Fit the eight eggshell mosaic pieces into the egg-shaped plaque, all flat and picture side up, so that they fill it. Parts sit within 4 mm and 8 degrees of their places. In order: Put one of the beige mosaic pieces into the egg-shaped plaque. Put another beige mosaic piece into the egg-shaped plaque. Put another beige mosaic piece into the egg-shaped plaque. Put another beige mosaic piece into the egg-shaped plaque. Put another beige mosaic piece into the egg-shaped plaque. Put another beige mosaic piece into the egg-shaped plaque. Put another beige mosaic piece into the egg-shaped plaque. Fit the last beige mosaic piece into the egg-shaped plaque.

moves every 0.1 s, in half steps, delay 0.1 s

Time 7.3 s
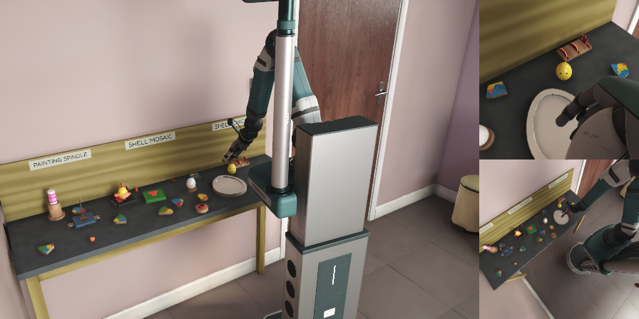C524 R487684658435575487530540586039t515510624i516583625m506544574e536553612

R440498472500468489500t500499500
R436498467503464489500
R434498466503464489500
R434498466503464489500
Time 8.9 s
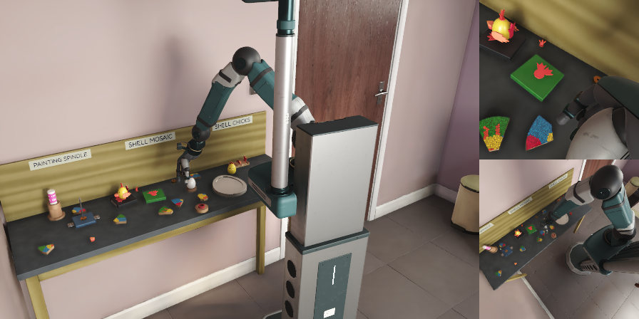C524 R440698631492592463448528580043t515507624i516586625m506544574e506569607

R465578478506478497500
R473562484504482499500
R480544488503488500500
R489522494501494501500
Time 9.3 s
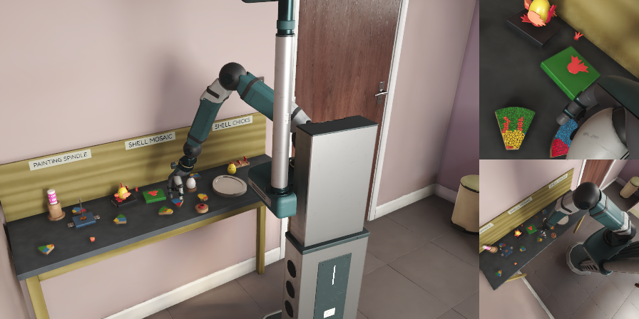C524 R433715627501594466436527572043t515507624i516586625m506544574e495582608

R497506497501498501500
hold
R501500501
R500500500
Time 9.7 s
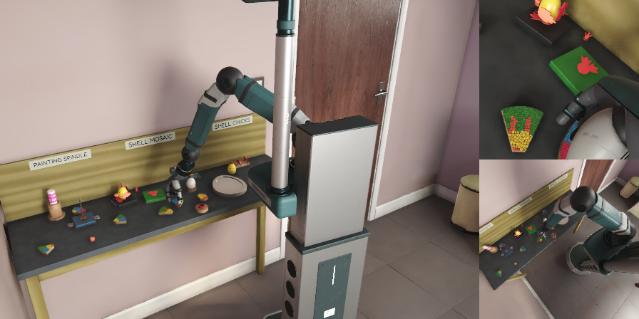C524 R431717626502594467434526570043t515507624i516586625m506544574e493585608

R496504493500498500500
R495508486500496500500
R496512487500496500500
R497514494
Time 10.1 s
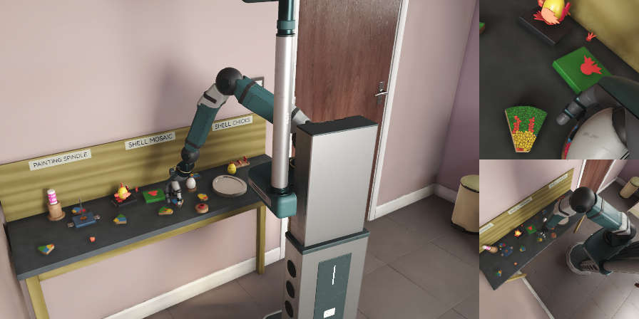C524 R431718624502594467433526569043t515507624i516586625m506544574e492586608

R499516499
R499518499
R494512494500498500500
R489504491
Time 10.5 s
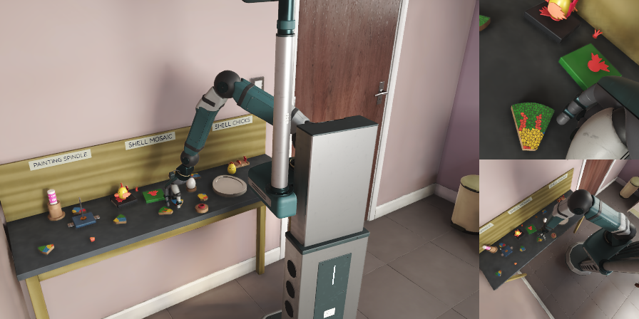C524 R430722623502594467432526569043t515507624i516586625m506544574e491588608

R482500490500496500500
R475500488500496500500
R471500484500494500500
R472500477500494500500
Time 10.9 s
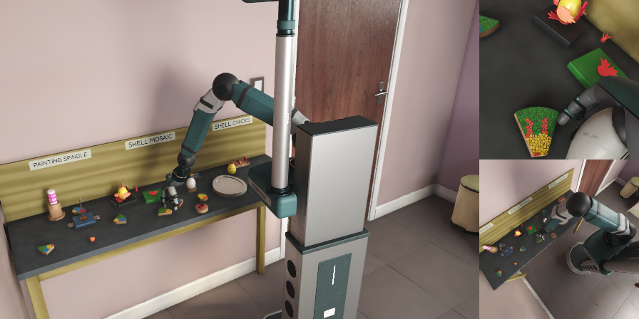C524 R427723621503594467430526567043t515507624i516586625m506544574e489590606

R474500473500494500500
R477500470500492500500
R484500471500494500500
R489498474500496500500
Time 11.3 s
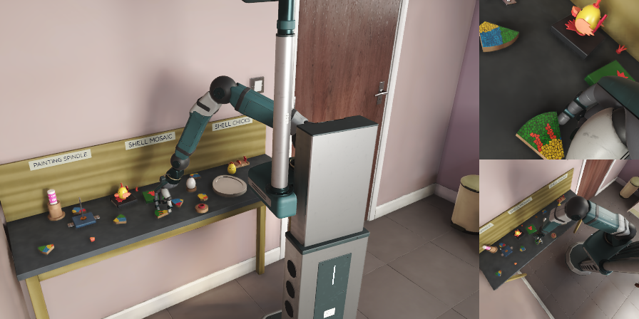C524 R421723616505594468427526563043t515507624i515586625m506544574e487592603

R493490484
R496482498
R498480504501498501500
R500482506504496504500
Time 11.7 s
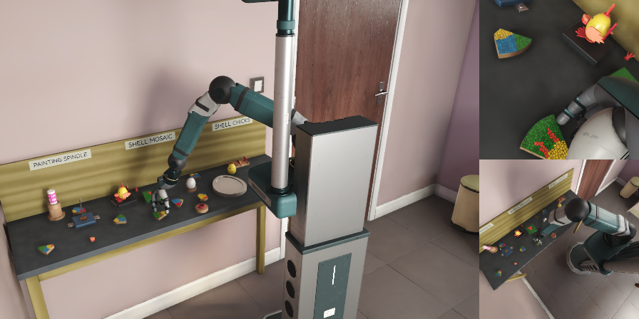C524 R419721613506594468426526562043t515507624i516586625m506544574e487591601

R501488504507494507500
R501494504508490511500
R501496504514486517500
R503498503516486523500
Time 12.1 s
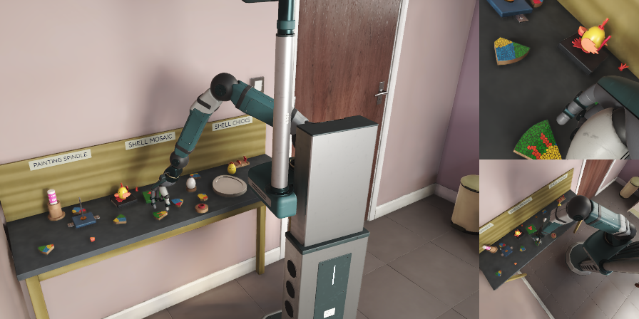C524 R419718614502596472422519559043t515507624i516586625m506544574e489588601

R504498504518488527500
R503498506519488529500
R503498506519490529500
R504498504516494529500
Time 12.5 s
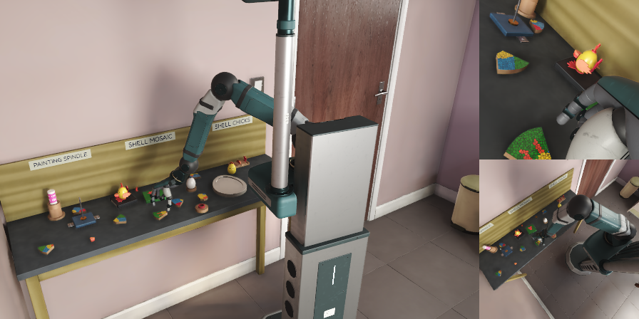C524 R419718615485598484415496552043t515507624i516586625m506544574e489588602

R504498504514496523500
R504500504511496517500
hold
hold
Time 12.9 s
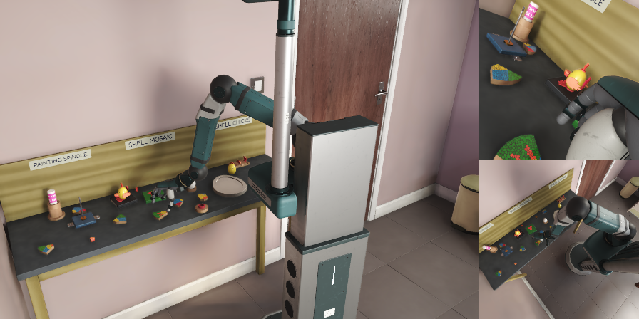C524 R419717617469595493415475547043t515507624i516586625m506544574e487591602

hold
R504502504491508505500
R508502509484518512500
R511504512478522515500
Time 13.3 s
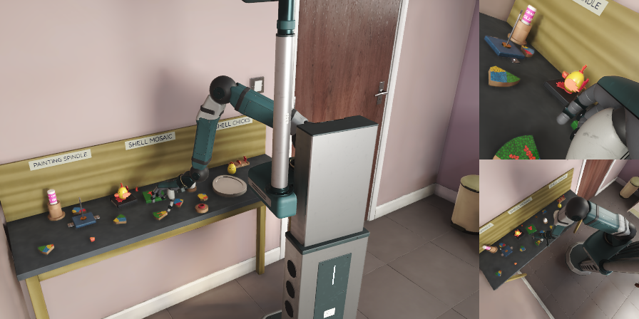C524 R419717617466594492417474549043t515507624i516586625m506544574e487592603

R511504512478522518500
R510504510481520518500
R508504509486514514500
R507508504491508508500
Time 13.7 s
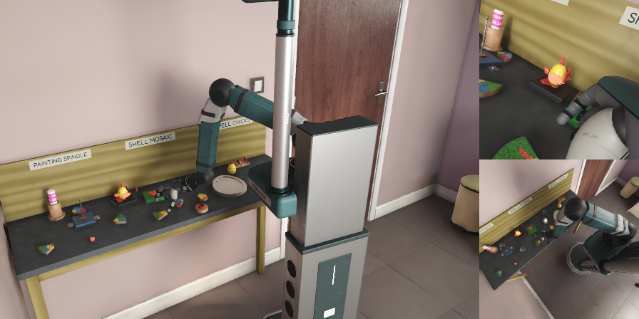C524 R421718619453587484429474565043t515507624i516586625m506544574e487595605

R503512503496504504500
R500518503
R499520501
R494512506
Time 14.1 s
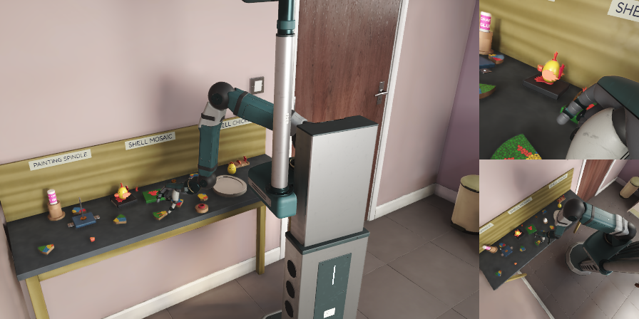C524 R421720620450585482433474569043t515507624i516586625m506544574e485598606

R491504511500502500500
R487500518
R482500525500504500500
R478500529
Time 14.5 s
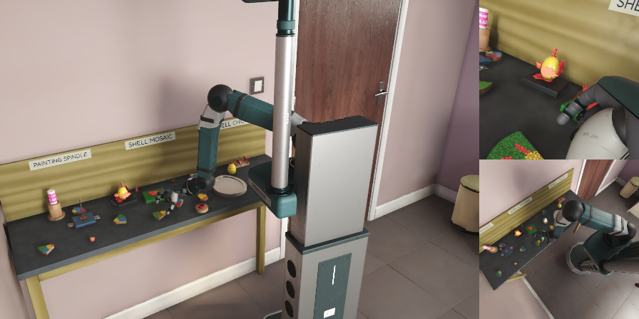C524 R419722622449585483433474570043t515507624i516586625m506544574e485600607

R475500526500502500500
R471498522500502500500
R467498518
R464500515
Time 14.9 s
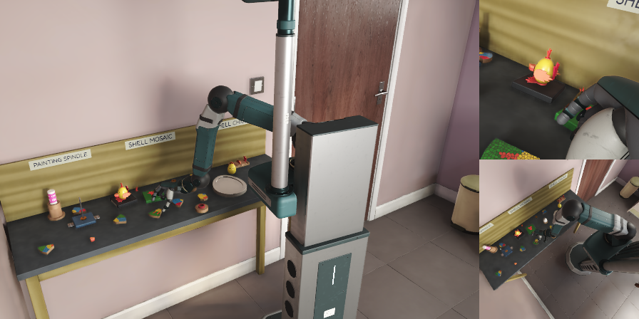C524 R414722627449585484435474571043t515507624i516586625m506544574e485602609

R463500511
R462498503500498500500
R463498496501496501500
R465500492501496501500
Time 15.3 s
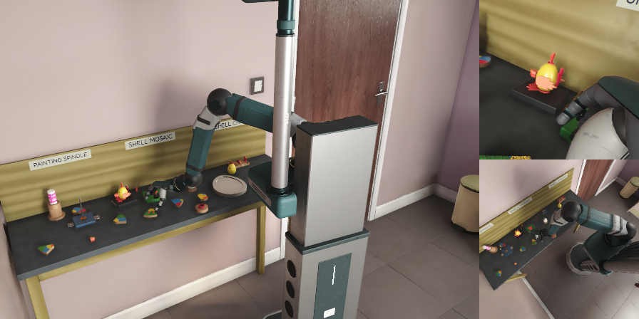C524 R405722629449585483434475571043t515507624i516586625m506544574e484605609

R465500489500496500500
R472498491
R485494493500498500500
R494486497
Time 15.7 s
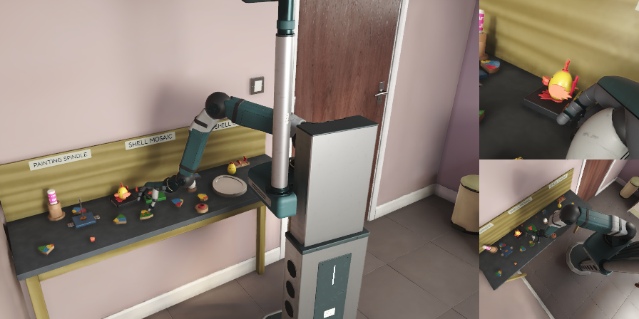C524 R398722627450585482432474569043t515507624i516586625m506544574e483607607

R500478503
R503478500499502499500
R506480494496502496500
R509480480490502493500
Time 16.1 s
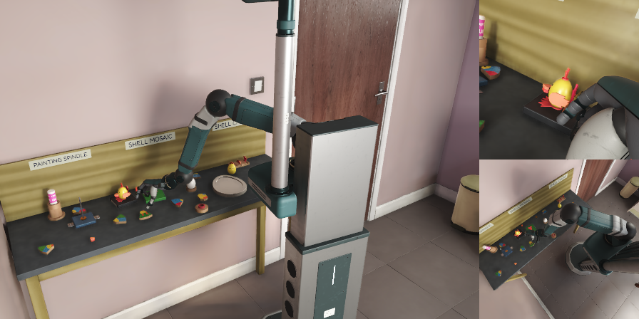C524 R398718627450585482432475569043t515507624i516586625m506544574e483604606

R512478469487502490500
R518490455482502484500
R521506450479504481500
R516520457482504484500
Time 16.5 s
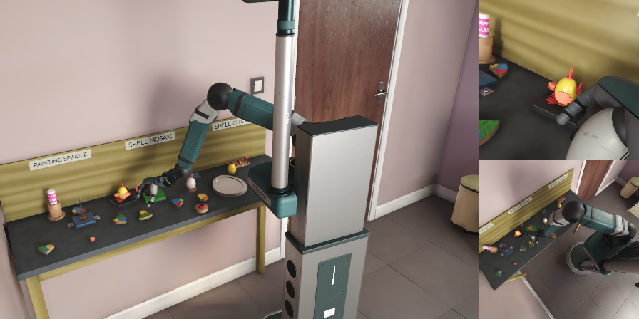C524 R401715620456586474432487572043t515507624i516586625m506544574e485597603

R511526471487502490500
R505518485494502494500
hold
hold
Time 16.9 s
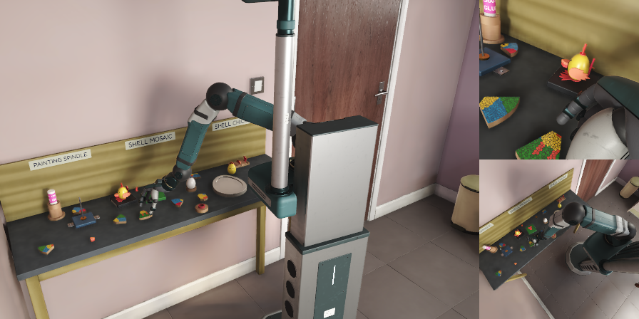C524 R404719613463587467433500574043t515507624i516586625m506544574e484597601

R501500499500500500500
hold
R500502500494508508500
R499504501488514514500
R500506503485518519500
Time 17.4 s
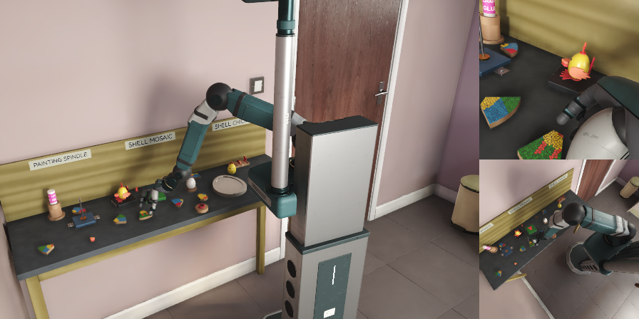C524 R404719613461586466435500576043t515507624i516586625m506544574e484597601

R500506503485518522500
R499508501487516521500
R499508501488512517500
R499510501493506510500
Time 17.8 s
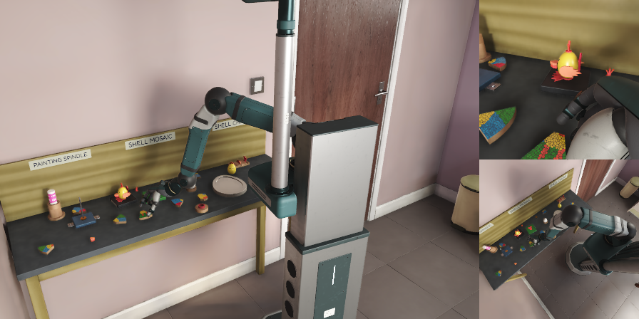C524 R403720613445575463444500583043t515507624i516586625m506544574e483602601

R500512500498502504500
R500518500
R501520501
R501512501
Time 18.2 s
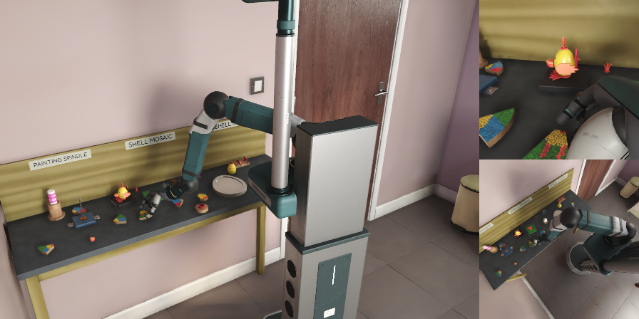C524 R403723613440571463447500585043t515507624i516586625m506544574e481606602

hold
hold
R500500500
Rt500505500i500494500
hold
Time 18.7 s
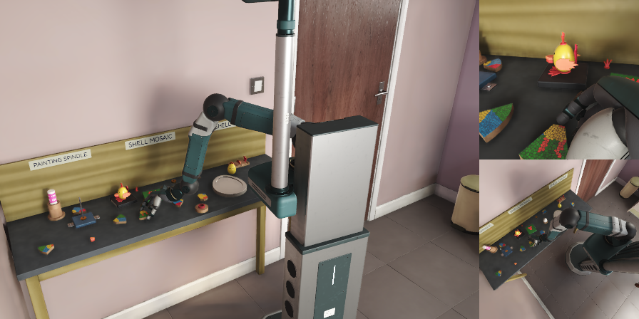C524 R403725613440571463447500585043t515507624i516586625m506544574e481607602

Rt500505500i500494500
Rt500504500i500495500
Rt500499500i499500500
Rt500503500i500497500m500500499
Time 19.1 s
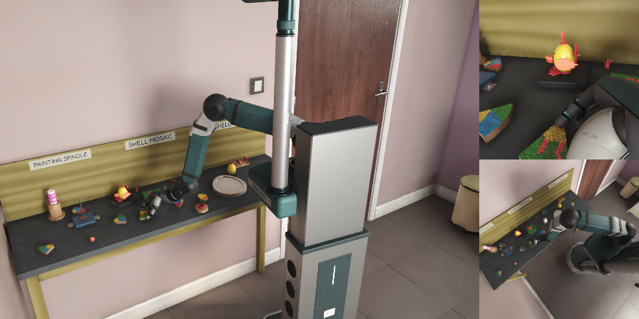C524 R403725613440571463447500585035t515512624i515580625m506544574e481607602

Rt500506500i500494500m500500497
hold
Rt501507500i501493500m500500497
Rm500500497
Rm500500497
R500498500t500507499i500493499m500500497
R500488500
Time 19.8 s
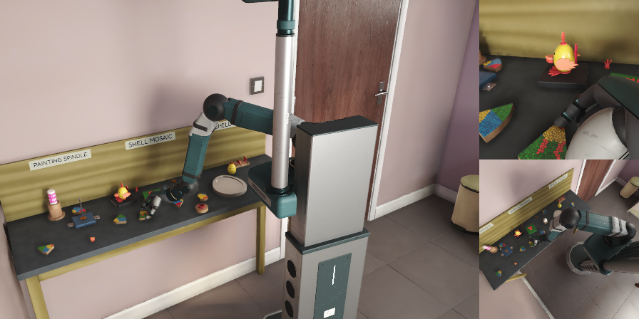C524 R403725613440571463447500585034t515512625i516579626m506544569e481607602

R504476502m500500497
R510474504499502501500
R517480506
R527484510500504500500
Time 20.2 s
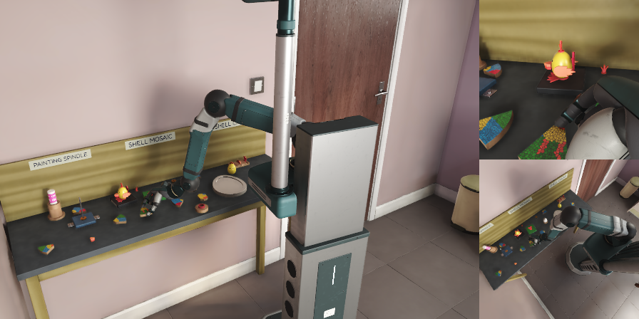C524 R404720614440571463448500585034t515512624i515579625m506544566e482604602

R538484516500504500500
R560480525500508500500
R579474533500510500500
R591472537500512500500
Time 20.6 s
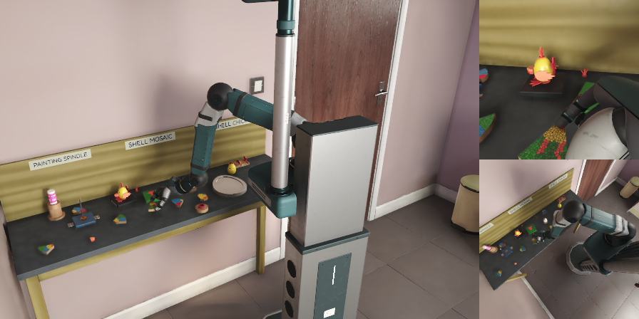C524 R414716619438571466452500588034t515512624i515579625m506544565e485598604

R595470539500514500500
R597470540500516500500
R597470540499516499500
R597472540499518499500
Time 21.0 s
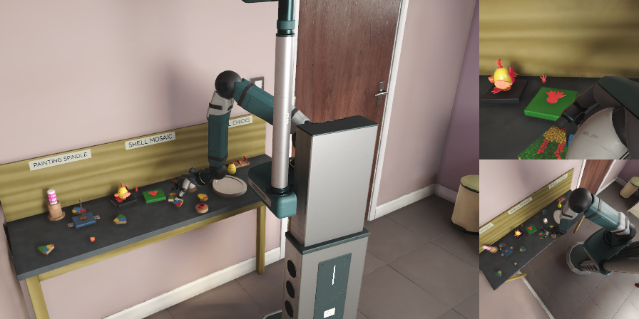C524 R435710628435571473462500592034t515512624i515579625m506544565e492589611

R597470540500518500500
R595470542500520500500
R597472543500522500500
R597474546500522500500
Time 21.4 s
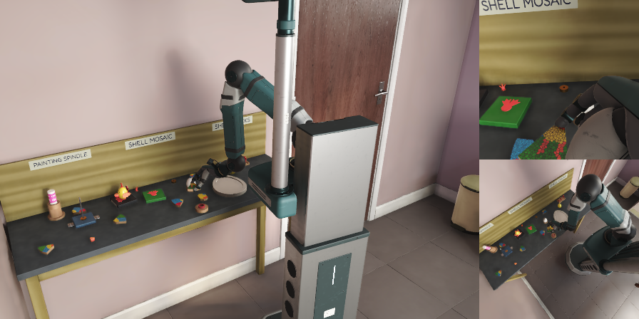C524 R455703637432571483475500597034t515512624i515579625m506544565e500581617

R594478552500524500500
R591484557500526500500
R586488564500528500500
R585492571501528499500
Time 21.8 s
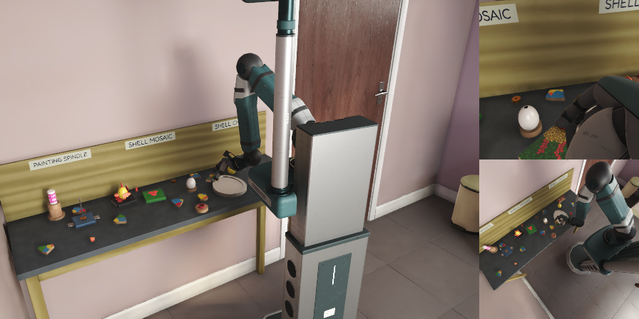C524 R474699649429571495494500600034t515512624i515579625m506544565e511576625

R582498574501528499500
R580500575499528499500
R582500577499528499500t499507500m500501499
R585500571500528500500
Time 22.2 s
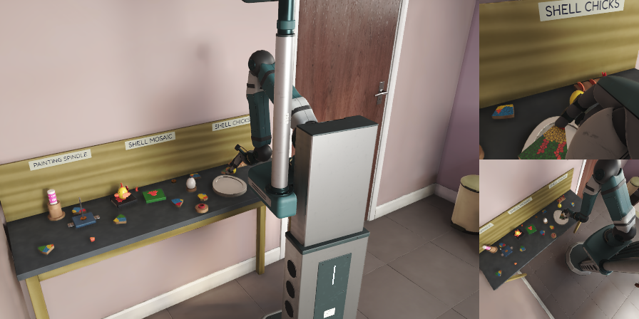C524 R491698665431571510515500599034t515512624i515579625m506544565e522575634

R591500566500528500500
R595500559501528499500
R598500553501528499500
R599500549500528500500
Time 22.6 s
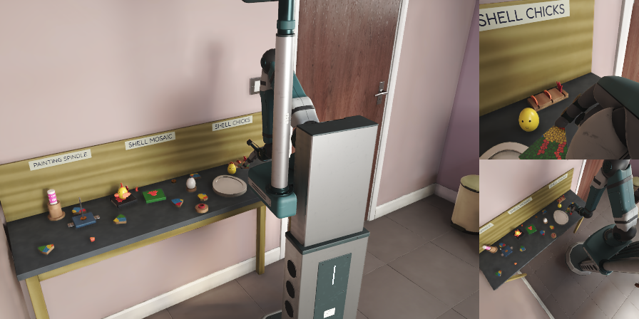C524 R510698680434571524535500594035t514512624i515578625m506545564e534575641

R602500546500528500500
R604500542501528499500
R605500538501528499500
R607500533500528500500
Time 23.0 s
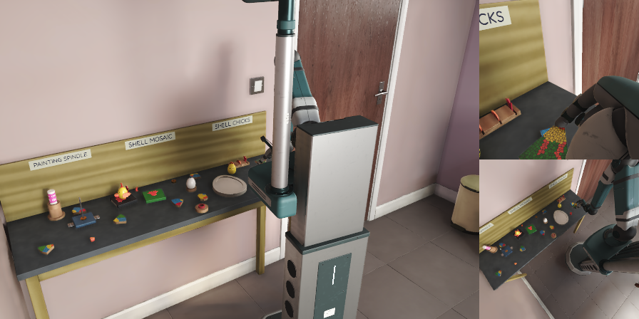C524 R531698690441571538553500585035t514512624i515578625m506545564e547575645

R607500531499526499500
R607500528499526499500
R608500526500526500500
R610500525501526499500
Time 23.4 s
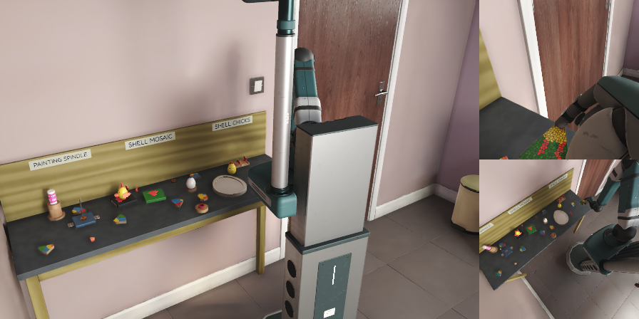C524 R553698697449572548569501572035t514512624i515578625m506545564e560575647

R608500524501524499500
R608500524500524500500
R608500524500524500500
R607500522499522499500
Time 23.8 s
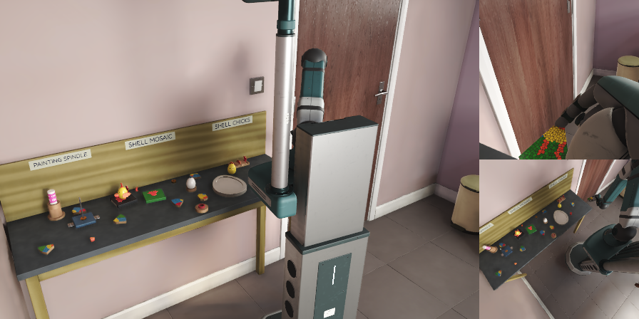C524 R576698704459571557581500558035t514512624i515578625m506545564e573575646

R610500522499522499500
R610498522500520500500
R607500522500520500500
R608500524501518499500
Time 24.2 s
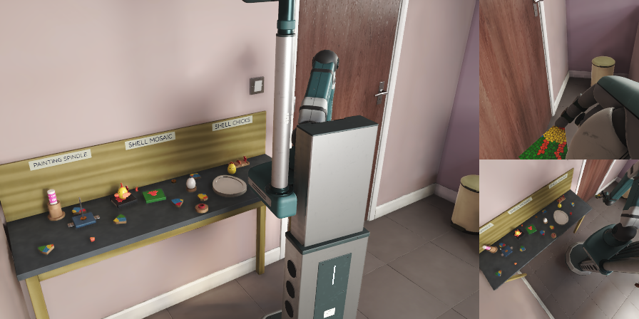C524 R599698710468572562589501545035t514512624i515578625m506545564e583576644

R608500524500518497500
R606498521499516499500t502508499
R599498519500514500500
R577498514500512500500
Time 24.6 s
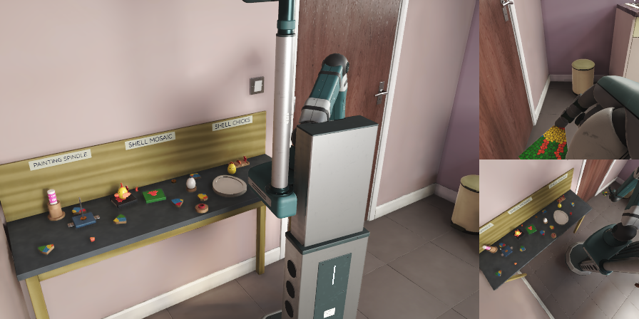C524 R621698716476572565594500534034t515513624i515579625m506545564e592580643

R554500510500508500500t500507500
R528500503
hold
R503500497
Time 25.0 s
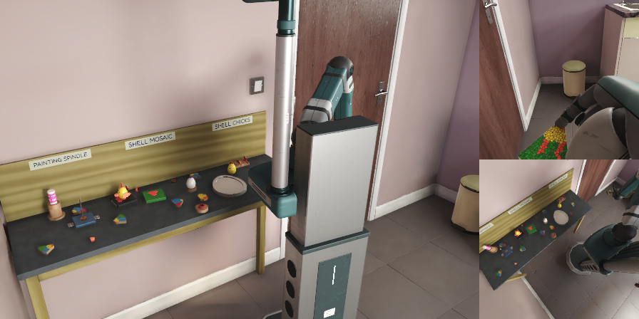C524 R631698719479572567596500529034t515512625i515579625m506545564e597582642

hold
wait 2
B500500501
B500500506
B500500512
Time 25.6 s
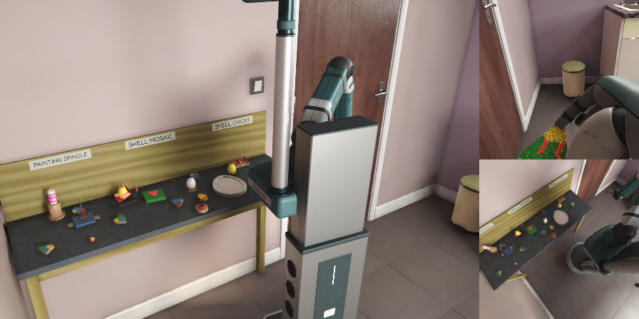C524 R631698718480572567596500529034t515512625i515579625m506545564e597582642

B500500519
B500500525
B500500532
R499498501 B500500537
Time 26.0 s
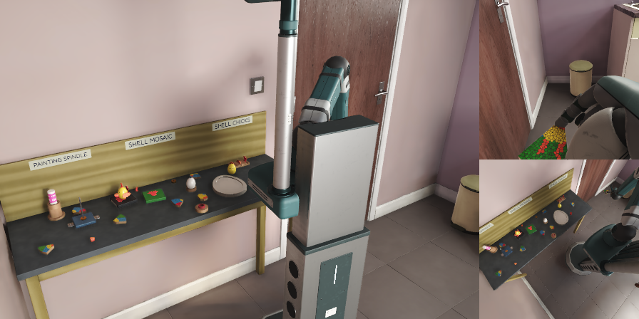C524 R623698721476572565594500534034t515512625i515579625m506545564e593582644

B500500543
B500500548
B500500553
R499500499 B500500557
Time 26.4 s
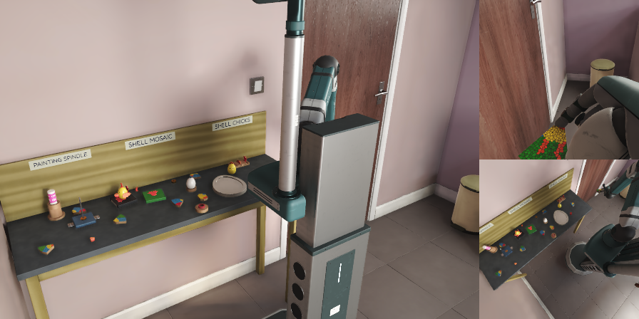C524 R602698727468572562589500546034t515512625i515579625m506545564e583582646

B500500563
B500500567
B500500571
B500500574
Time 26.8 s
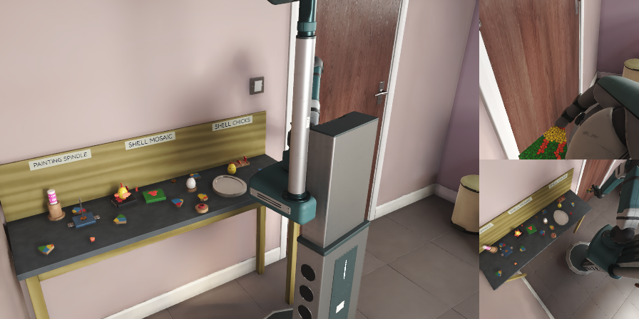C524 R572698731457572555579500562034t515512625i515579625m506545564e568582648

B500500577
B500500579
R497500500 B500500581
B500500583
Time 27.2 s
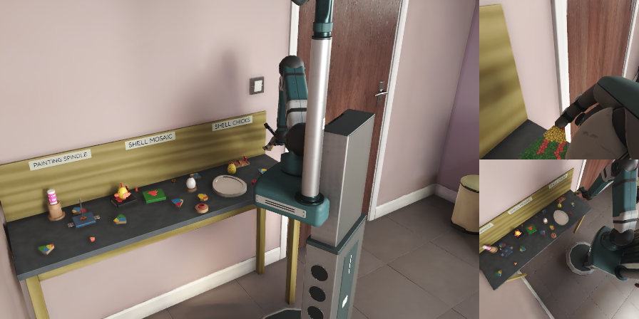C524 R534698728446572544563500578034t515512625i515579625m506545564e549582646

B500500585
B500500586
B500500586
B500500585
